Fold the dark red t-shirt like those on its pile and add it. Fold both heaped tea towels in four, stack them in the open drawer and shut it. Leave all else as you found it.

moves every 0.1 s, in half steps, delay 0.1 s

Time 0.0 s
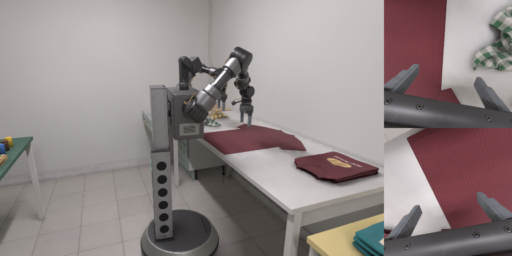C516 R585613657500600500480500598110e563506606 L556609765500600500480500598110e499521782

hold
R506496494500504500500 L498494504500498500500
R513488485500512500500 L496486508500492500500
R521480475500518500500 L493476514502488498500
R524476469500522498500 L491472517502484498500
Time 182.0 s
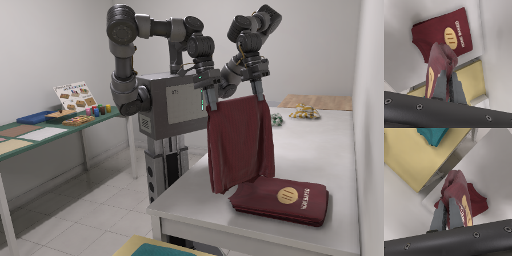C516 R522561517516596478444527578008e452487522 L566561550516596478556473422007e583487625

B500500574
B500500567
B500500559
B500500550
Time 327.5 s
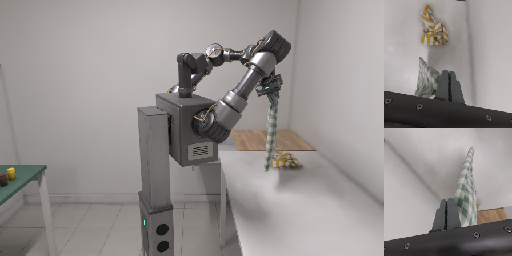C515 R602572614542589518413534535002e577501541 L623571674542589518587466465003e531510675

B500500521
L498500505 B500500529
B500500536
B500500542
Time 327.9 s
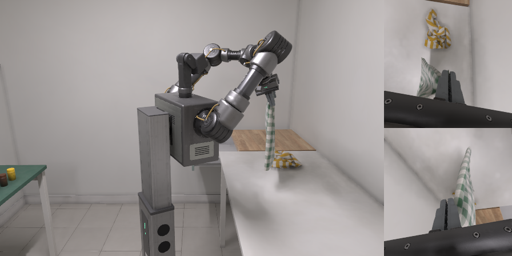C515 R600572622540589521411533530002e580501548 L617571683541589521589466471003e524510679

R499500503 L497500503 B500500548
B500500555
B500500561
R496498502 B500500566
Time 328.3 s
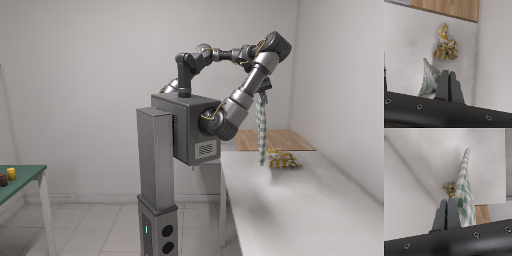C515 R594572639537589526407533517002e584501565 L601572702537589526593466484003e509510685

R496498502500498500500 B500500571
L496500502 B500500575
B500500578
B500500582
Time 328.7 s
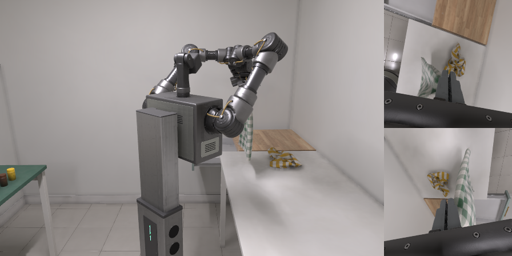C515 R579572662530589533406533496002e586501587 L573572724531589533594466503003e486510689

L498498501 B500500584
B500500587
B500500589
B500500590
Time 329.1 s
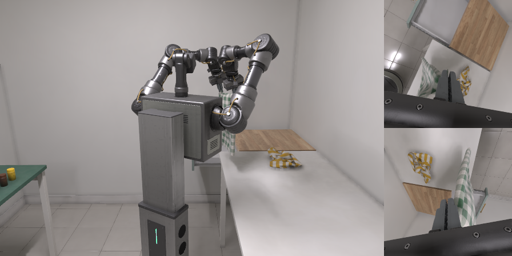C515 R557572684521589540409533474002e581501613 L536572743522589540590466526003e460510688

B500500589
B500500587
B500500587
B500500585
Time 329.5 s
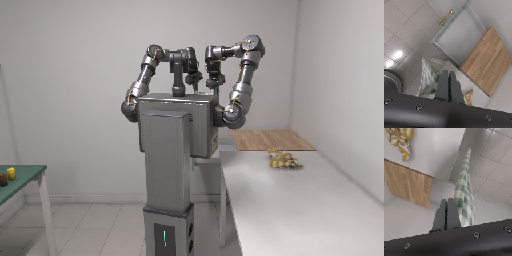C515 R533572699512589544418533454002e574501632 L499572752513589544582466545003e440510682

B500500582
B500500578
B500500576
B500500570
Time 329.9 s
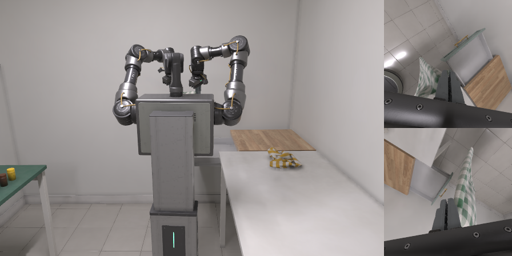C515 R500572709500589545433533434002e555501657 L454572751501589546568466565003e413510667

B500500565
B500500559
L504500498 B500500554
B500500547
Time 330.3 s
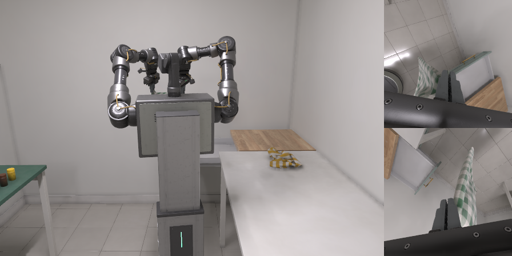C515 R477572710492589544446534423002e541501670 L423572744493589545555466576003e399510654

R504500498 B500500540
L503498501 B500500534
B500500527
B500500519
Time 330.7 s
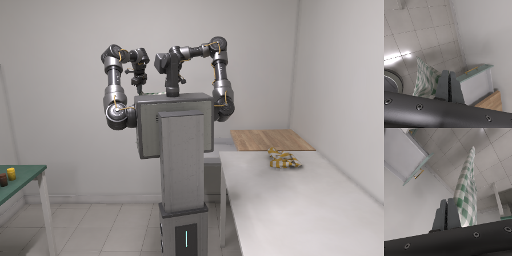C515 R463572709487589543455534417002e532501676 L406571736488589544546466582003e393510646

R503498501 L503500501 B500500511
R504498500500502500500
hold
hold
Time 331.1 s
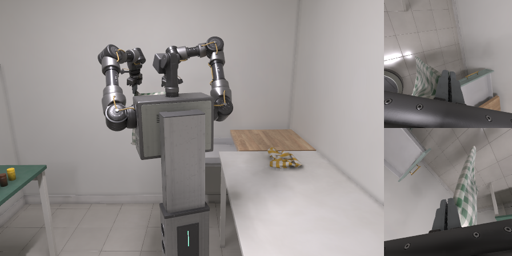C515 R459571709486589543457534416002e530501677 L402572734486589544543466583003e392510644

hold
hold
hold
hold
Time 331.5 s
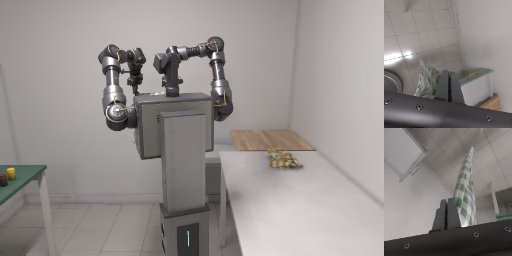C515 R460571709486589543456534417002e531501676 L402572735486589543543466583003e392510644

hold
hold
B501500500
B506500500
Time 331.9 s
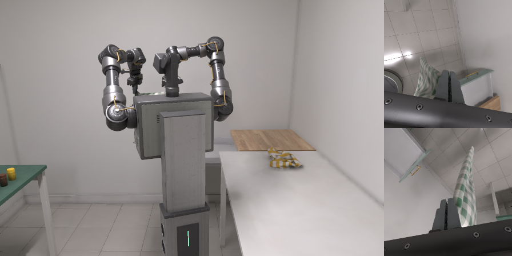C515 R460571709486589543456534417002e531501676 L402571735486589543543466583003e392510644

L500500500 B513500500
B521500500
B528500500
B535500500
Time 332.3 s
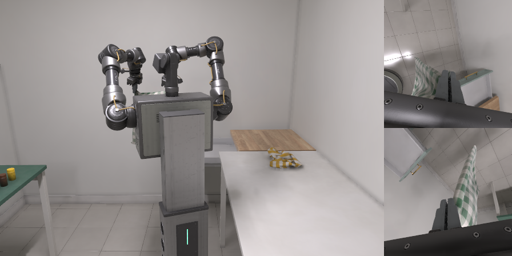C515 R458571714486589543456534417002e528501684 L401571739486589544544466583003e389510651

B542500499
B548500499
B553500499
B559500499
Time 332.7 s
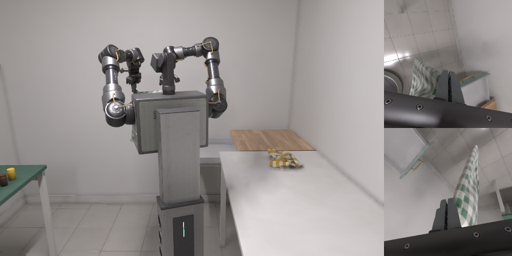C515 R453571731486589543456534417002e522501702 L395571757486589544544466583003e384510670

B563500499
B567500499
B570500499
B573500499
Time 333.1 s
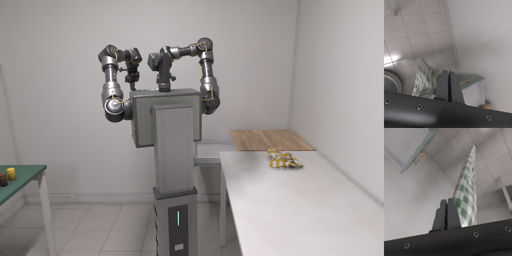C515 R445571757486589543456534417002e514501728 L388571783486589544544466583003e376510696

B574500499
B574500499
B574500499
B574500499
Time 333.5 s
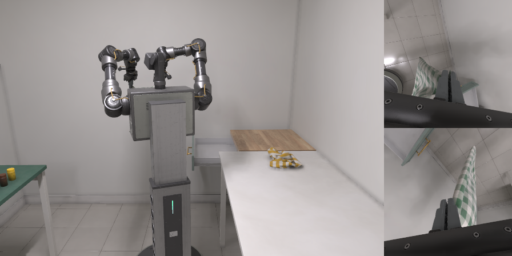C515 R437571782486589543456533417002e507501750 L380572809487589544544466583003e369510718

B572500499
B569500499
B566500499
B563500499
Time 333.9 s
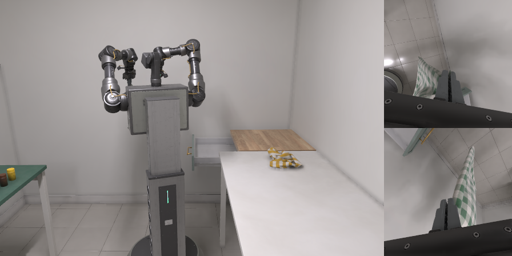C515 R427572814487589543455533417002e497501784 L370572841487589543544466583003e358510753

B558500499
B553500499
B546500499
B540500499
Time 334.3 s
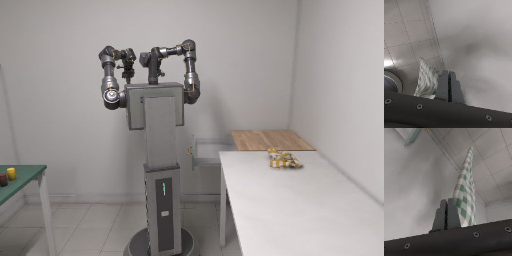C515 R420572837487589543455533417002e490501805 L363572864487589543544466583003e351510775

B534500499
B527500500
B520500500
B512500500
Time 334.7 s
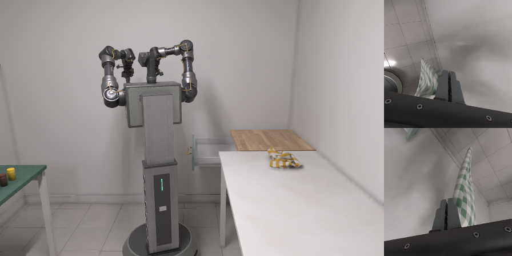C515 R417572850487589543455533417002e487501817 L360572876487589543545466583003e348510786

hold
hold
hold
hold
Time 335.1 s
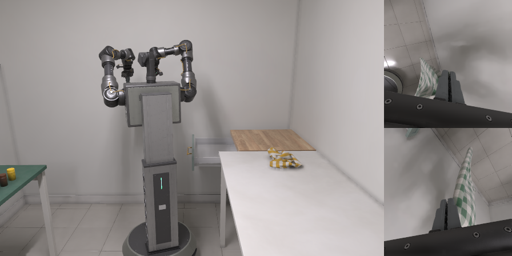C515 R416571851487589543455533417002e487501818 L359572878487589544545466583003e347510787

hold
hold
hold
hold
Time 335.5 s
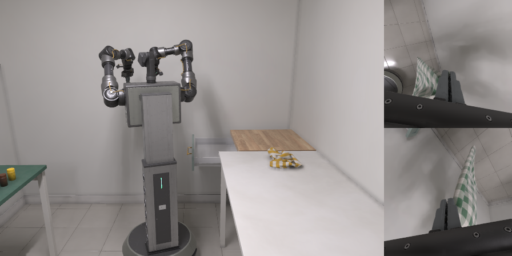C515 R416572851487589543455533417002e486501818 L359572878487589544545466583003e347510787

hold
hold
hold
hold
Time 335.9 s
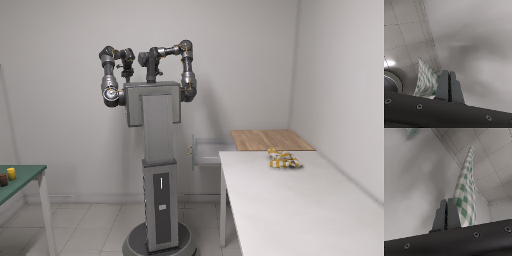C515 R416571851487589543455534417002e486501818 L359571877487589544545466583003e347510787

hold
B500500497
B500500490
B500500480
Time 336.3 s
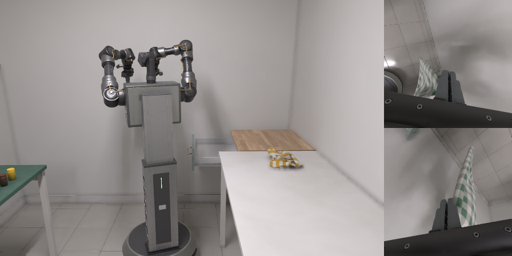C515 R416571851487589543455534417002e487501818 L359572878487589544545466583003e348510787

L504500500 B500500470
R505500502 B500500461
L505500502 B500500453
R504500500 B500500445
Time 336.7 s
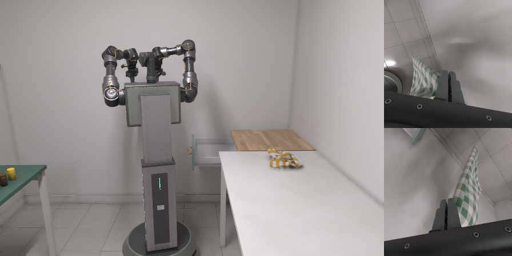C515 R428571852491589544447534422002e497501811 L374572884491589545552466578003e355510797

L502498499 B500500439
L502498499 B500500433
R503498497 B500500428
B500500422
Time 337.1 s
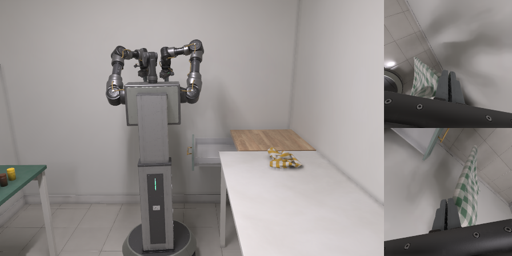C515 R451572851499589545434534432002e512501798 L404571892499589546565466568003e371510810

L504500498 B500500419
R502500499 B500500415
B500500413
B500500413
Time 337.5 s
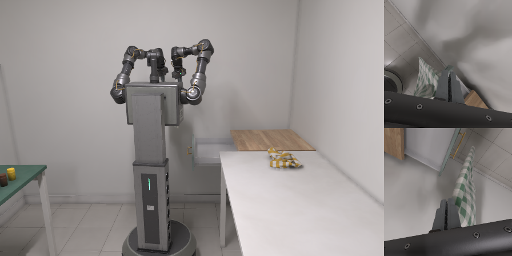C515 R481572843510589544420533450002e527501777 L444572895510589544579466551003e393510823

L500498500500502500500 B500500413
B500500416
B500500417
B500500421
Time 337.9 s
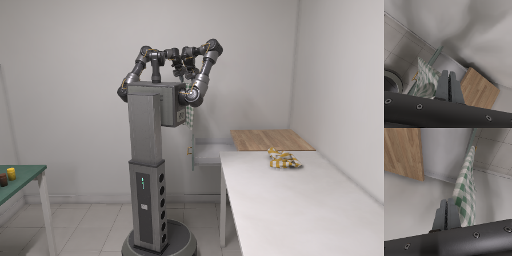C515 R508572828520589540410533471002e537501753 L486572887521589540590466529003e418510830

B500500424
L497498499 B500500430
B500500435
B500500443
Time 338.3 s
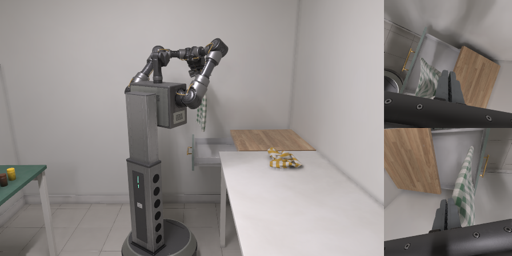C515 R529572810528589535406533490002e541501731 L519571872529589535594466509003e440510831

L496500502 B500500450
B500500458
R496498502 B500500466
L496500502 B500500475
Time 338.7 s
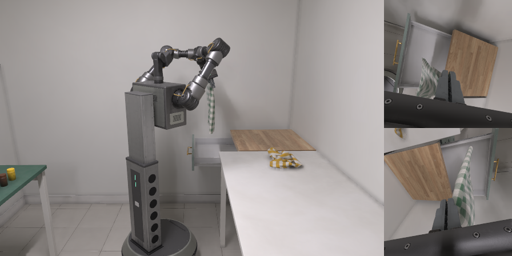C515 R540572796533589531406533504002e541501717 L538571859533589531594466496003e453510829

B500500485
R497500503 L495498504500498500500
hold
L497500503
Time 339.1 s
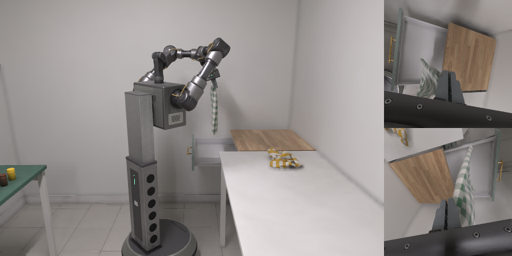C515 R542571792534589530406533507002e540501715 L543571855534589530594466493003e456510829

hold
hold
hold
hold
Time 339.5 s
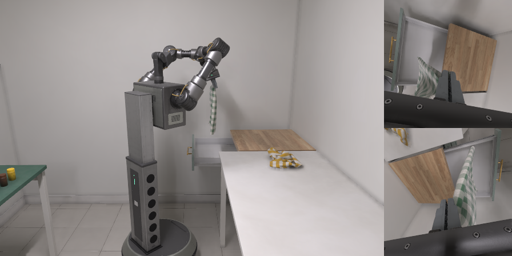C515 R542571793534589530406534507002e540501715 L542572855534589530594466494003e456510829

hold
hold
hold
hold
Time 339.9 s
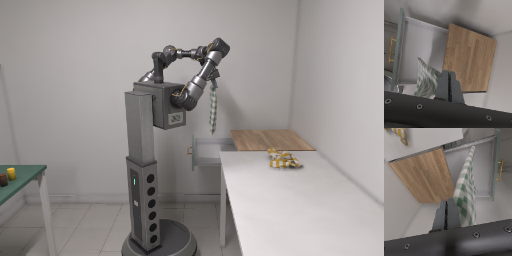C515 R542571792534589530406534507002e540501715 L542572855534589530594466494003e456510829

hold
hold
hold
hold
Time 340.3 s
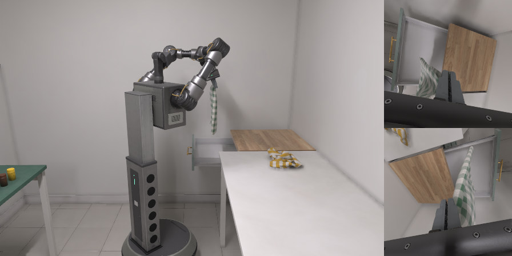C515 R542571792534589530406534507002e540501715 L543571855534589530594466494003e456510829

hold
hold
hold
hold
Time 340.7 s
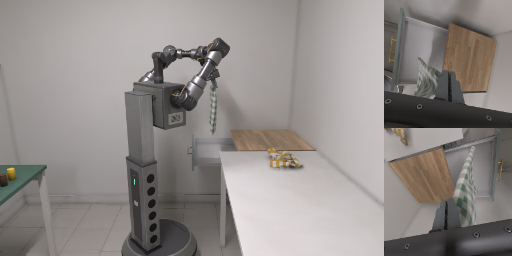C515 R542571792534589530406534507002e540501715 L542572855534589530594466494003e456510829

hold
hold
hold
hold
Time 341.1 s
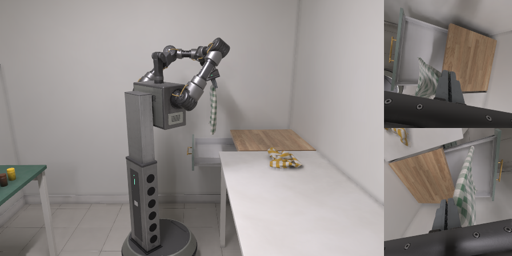C515 R542571792534589530406534507002e540501715 L543571855534589530594466494003e456510829

hold
hold
hold
B505500500
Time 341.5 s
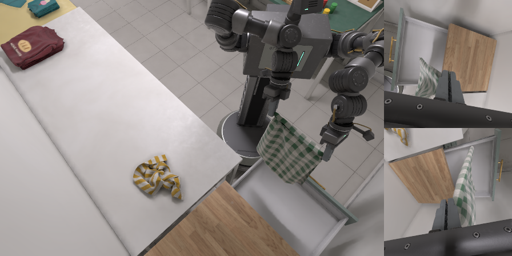C561 R567724382494589455575534557002e516653441 L608724334494589455426466442003e655662412

B517500500
B533500499
B546500499
B554500499
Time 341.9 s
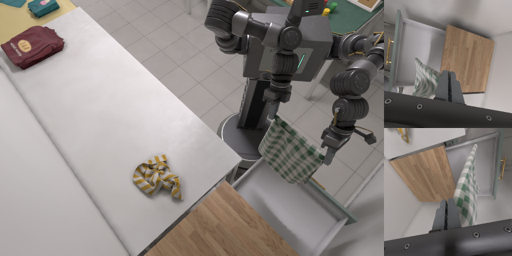C561 R565723372494589454575534557002e515653429 L606723325494589454426466443003e654662400

B555500499
B551500499
B540500499
B524500500
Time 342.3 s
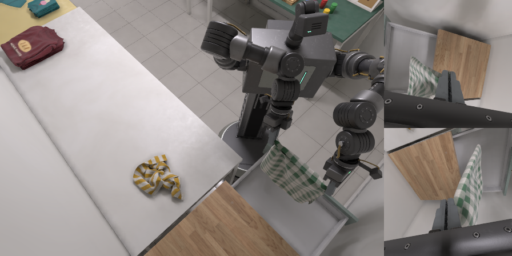C561 R562725348494590456575533557002e512653409 L603725300494590456425467442003e651663380

hold
hold
hold
hold
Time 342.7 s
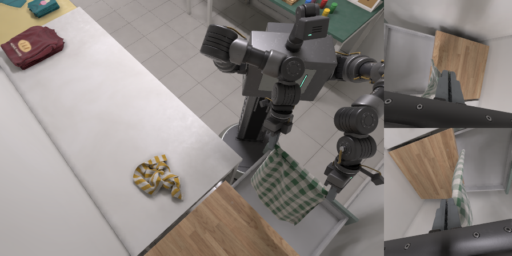C561 R562724348494589455575534557002e512653407 L603723301494589455426466443003e651662378

hold
hold
hold
hold
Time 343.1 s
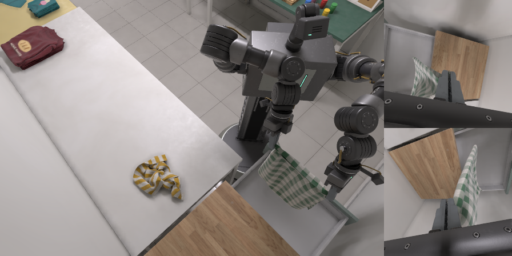C561 R562724347494589455575533557002e512653407 L603724299494589455426466442003e651663377

hold
hold
hold
hold
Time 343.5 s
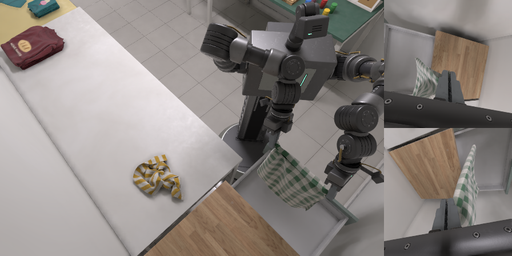C561 R562724348494589455575534557002e512653407 L603724300494589455426466442003e651662378

hold
hold
hold
hold
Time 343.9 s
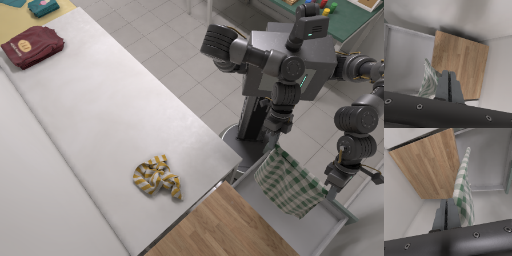C561 R562724348494589455575534557002e512653407 L603724300494589455426466442003e651662378

R500500500
hold
hold
hold
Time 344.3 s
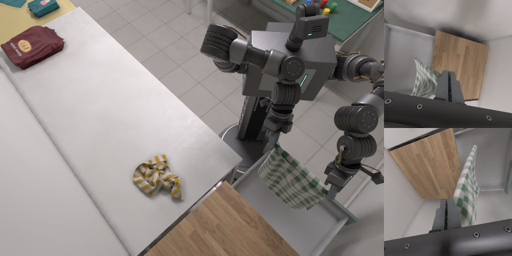C561 R562724347494589455575533557002e512653407 L603724300494589455426466442003e651662378

hold
hold
hold
hold
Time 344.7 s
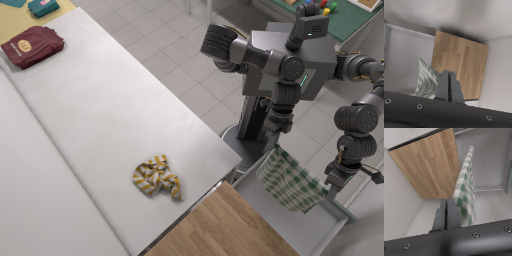C561 R562724348494589455575534557002e512653407 L603724300494589455426466442003e651662378

hold
hold
hold
hold
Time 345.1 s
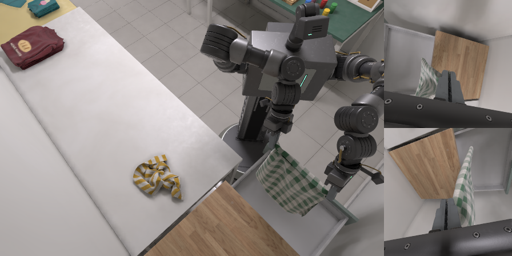C561 R562724348494589455575534557002e512653407 L603724300494589455426466442003e651662378

hold
hold
hold
hold
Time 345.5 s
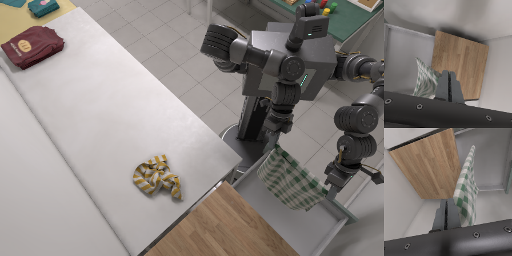C561 R562724348494589455575534557002e512653407 L603724300494589455426466442003e651662378

hold
hold
hold
hold
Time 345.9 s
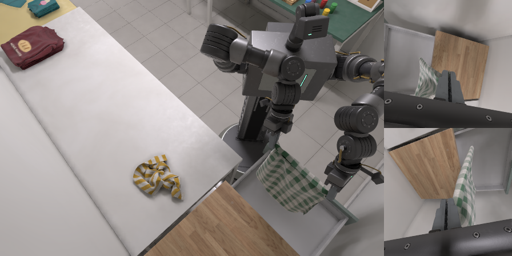C561 R562724348494589455575534557002e512653407 L603724300494589455426466442003e651662378

hold
hold
hold
hold
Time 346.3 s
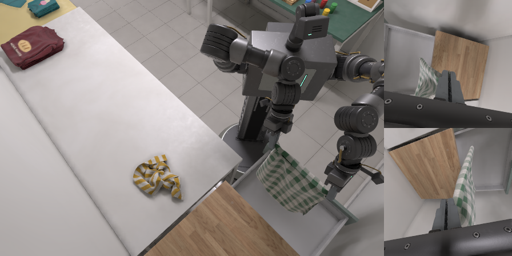C561 R562724348494589455575534557002e512653407 L603724300494589455426466442003e651662378

hold
hold
hold
hold
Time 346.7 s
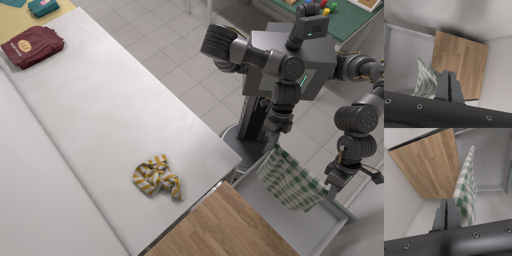C561 R562724348494589455575534557002e512653407 L603724300494589455426466442003e651662378

hold
hold
hold
hold
